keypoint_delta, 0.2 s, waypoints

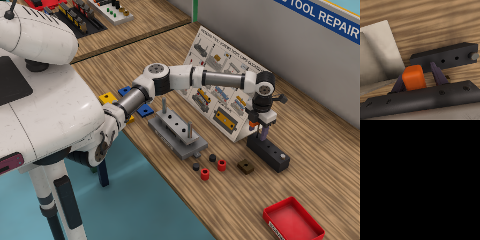R 277 1066 1141, 1 100 2, 56 1 -83, 52. Base. Camera 1140, 0 66 75, 100 1 0

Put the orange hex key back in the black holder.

R500496500 B500500500
